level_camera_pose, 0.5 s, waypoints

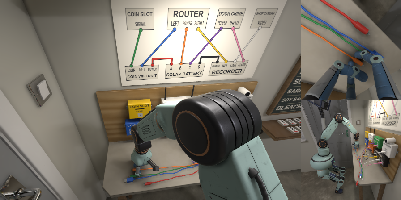R -46 654 366, -6 100 -1, -97 -6 -24, 28, tips 0 29 102, 16 10 147, -16 10 147. Base. Head -8 34. Camera 1428, 0 56 83, 100 0 0
R488663341494600499403494476028t500500500i500500500m500500500 B500500500 E500500

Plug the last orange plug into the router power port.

R489663341494600499403494476029i501501501m499499500 E500501
